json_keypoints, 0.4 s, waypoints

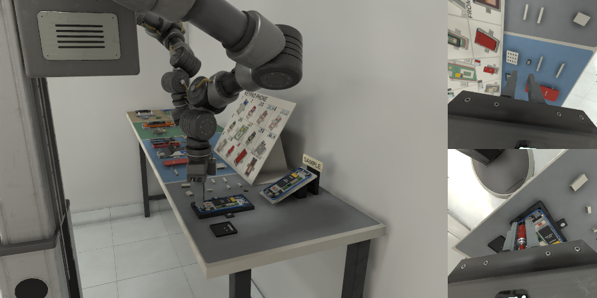R 274 26 42, 0 0 -100, 35 94 0, 15. L 338 348 133, 35 5 -94, -94 1 -35, 22. Base. Camera 106 -773 430, 27 92 -29, 96 -28 0
{"right": {"points": [274.0, 26.6, 161.6, 268.0, 10.2, 41.6, 280.2, 42.7, 41.5]}, "left": {"points": [296.6, 341.6, 245.1, 318.3, 348.2, 125.4, 357.9, 347.7, 140.0]}, "base": [0.0, 0.0, 0.000]}

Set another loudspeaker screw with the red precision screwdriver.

{"right": {"points": [274.0, 26.5, 161.5, 268.4, 17.7, 41.5, 279.6, 34.8, 41.4]}, "left": {"points": [296.6, 341.7, 245.1, 318.4, 348.2, 125.4, 357.9, 347.8, 140.0]}}
